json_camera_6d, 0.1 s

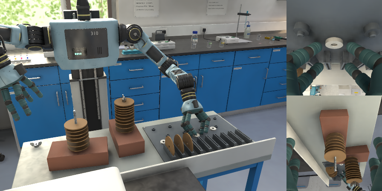R -362 28 723, 38 83 41, -14 -39 91, 112, tips 19 -66 131, 19 66 131, -19 66 131, -19 -66 131. L 225 149 942, 20 94 -26, 95 -12 29, 34, tips 19 25 131, 19 -25 131, -19 -25 131, -19 26 131. Base. Camera 534, 0 -92 -39
{"right": {"position": [-0.362, 0.028, 0.723], "rotation": [-0.916, 0.401, 0.026, -0.143, -0.386, 0.911], "gripper": 0.112, "thumb": [0.019, -0.066, 0.131], "index": [0.019, 0.066, 0.131], "middle": [-0.019, 0.066, 0.131], "ring": [-0.019, -0.066, 0.131]}, "left": {"position": [0.225, 0.149, 0.942], "rotation": [-0.238, 0.306, 0.922, 0.951, -0.119, 0.285], "gripper": 0.034, "thumb": [0.019, 0.025, 0.131], "index": [0.019, -0.025, 0.131], "middle": [-0.019, -0.025, 0.131], "ring": [-0.019, 0.026, 0.131]}, "base": [0.000, 0.000, 0.000]}

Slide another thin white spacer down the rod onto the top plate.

{"right": {"position": [-0.362, 0.028, 0.723], "rotation": [-0.916, 0.400, 0.025, -0.143, -0.386, 0.911], "gripper": 0.112, "thumb": [0.019, -0.066, 0.131], "index": [0.019, 0.066, 0.131], "middle": [-0.019, 0.066, 0.131], "ring": [-0.019, -0.066, 0.131]}, "left": {"position": [0.225, 0.149, 0.943], "rotation": [-0.239, 0.306, 0.922, 0.951, -0.118, 0.286], "gripper": 0.028, "thumb": [0.019, 0.019, 0.131], "index": [0.019, -0.020, 0.131], "middle": [-0.019, -0.019, 0.131], "ring": [-0.019, 0.021, 0.131]}, "base": [0.000, 0.000, 0.000]}
